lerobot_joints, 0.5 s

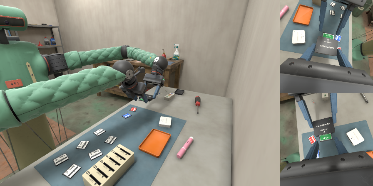R joints 89 13 -83 88 -84 62 -17, 784 269 104, 2 58 -81, 100 1 3, 52. L joints 105 64 -106 97 -45 66 -69, 784 345 101, -1 -69 -73, -100 1 1, 69. Torso joints 538. Camera 1121 -255 393, -51 78 -38, 84 54 -1
{"right_j1.pos": 88.6, "right_j2.pos": 12.9, "right_j3.pos": -83.1, "right_j4.pos": 88.3, "right_j5.pos": -83.8, "right_j6.pos": 61.6, "right_j7.pos": -17.4, "right_grip.pos": 47, "left_j1.pos": 104.6, "left_j2.pos": 64.1, "left_j3.pos": -106.4, "left_j4.pos": 97.0, "left_j5.pos": -44.5, "left_j6.pos": 66.1, "left_j7.pos": -68.8, "left_grip.pos": 63, "t1.pos": 537.7}

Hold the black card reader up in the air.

{"right_j1.pos": 88.1, "right_j2.pos": 13.6, "right_j3.pos": -83.3, "right_j4.pos": 88.8, "right_j5.pos": -83.9, "right_j6.pos": 61.4, "right_j7.pos": -17.8, "right_grip.pos": 47, "left_j1.pos": 104.6, "left_j2.pos": 64.1, "left_j3.pos": -106.3, "left_j4.pos": 97.0, "left_j5.pos": -44.5, "left_j6.pos": 66.1, "left_j7.pos": -68.8, "left_grip.pos": 54, "t1.pos": 537.7}
